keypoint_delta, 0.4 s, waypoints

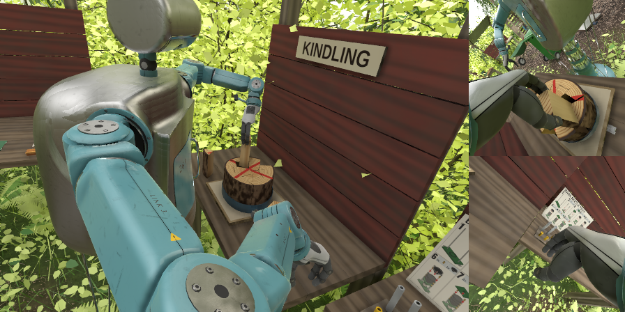R 201 509 395, 0 100 -2, 96 0 28, 39, tips 15 20 125, 21 74 126, 4 73 125. L 85 433 1013, 3 100 -2, 17 1 99, 59, tips 15 -10 124, 21 -83 125, 4 -86 126. Base. Camera 1487, 4 46 89, 100 -8 0

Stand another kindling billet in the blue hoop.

R500500500496500499504500501t500500500i500500500m500500500 L501552501497498488503500517t500482498i501509499m500508499 B500500500
